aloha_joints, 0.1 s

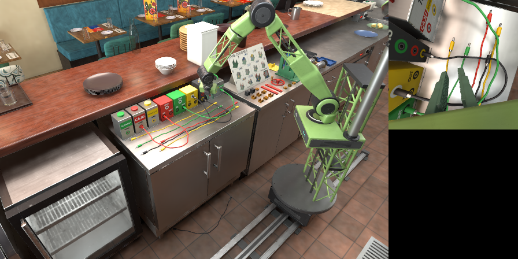R joints 2 38 110 -32 45 127, 769 -120 968, -15 -36 -92, -96 26 5, 21. Torso joints 656. Base. Camera 756 1445 1913, 6 -79 -61, -100 -7 -1
[0.043, 0.658, 1.917, -0.551, 0.787, 2.222, 0.21, 0.656, 0.000, 0.000, 0.000]

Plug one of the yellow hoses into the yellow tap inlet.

[0.080, 0.671, 1.926, -0.525, 0.795, 2.343, 0.21, 0.656, 0.000, 0.000, 0.000]
